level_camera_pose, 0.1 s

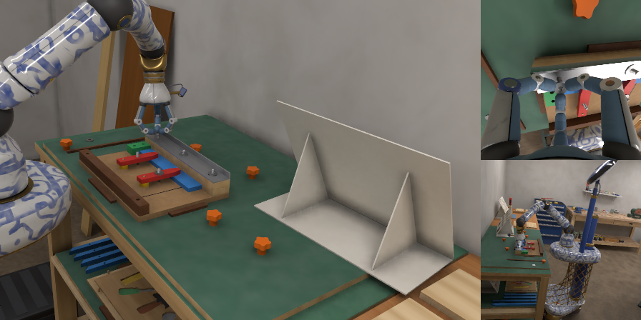R -204 510 1342, 9 98 -16, 8 -17 -98, 17, tips 0 -17 132, 15 7 132, -15 8 132. Base. Camera 593, 3 39 92, 100 -8 0
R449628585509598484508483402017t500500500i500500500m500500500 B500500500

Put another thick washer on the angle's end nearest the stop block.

R449628586509598484508483402002t500503498i495497497m506497496
